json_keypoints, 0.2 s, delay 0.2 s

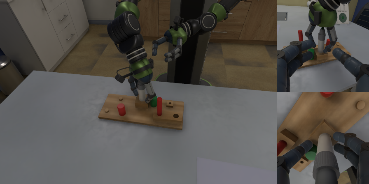R 588 -17 63, 0 0 -100, -51 -86 0, 36, tips 0 -27 145, 12 26 147, -12 26 146. L 448 3 149, 97 -18 -16, -18 -98 0, 34, tips 0 26 145, 12 -25 147, -12 -25 147. Base. Camera 978 182 520, -62 -34 -71, -41 91 -8
{"right": {"points": [587.3, -17.2, 183.4, 602.0, 6.8, 63.4, 573.6, -41.5, 63.3], "thumb": [0.0, -27.0, 145.4], "index": [11.5, 26.0, 146.6], "middle": [-11.5, 26.3, 146.2]}, "left": {"points": [331.4, 23.8, 167.7, 443.2, -24.0, 148.9, 452.8, 29.1, 148.9], "thumb": [0.0, 26.0, 145.3], "index": [11.5, -25.3, 146.6], "middle": [-11.5, -24.9, 146.8]}, "base": [0.0, 0.0, 0.000]}

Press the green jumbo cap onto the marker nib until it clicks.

{"right": {"points": [586.4, -18.5, 239.9, 599.9, 4.6, 119.9, 573.2, -41.7, 119.9], "thumb": [0.0, -25.9, 145.0], "index": [11.5, 25.5, 146.2], "middle": [-11.5, 24.7, 146.2]}, "left": {"points": [331.7, 23.6, 168.1, 443.5, -24.0, 149.2, 453.0, 28.8, 149.3], "index": [11.5, -25.7, 146.4], "middle": [-11.5, -25.0, 146.8]}, "base": [0.1, 0.0, 0.000]}
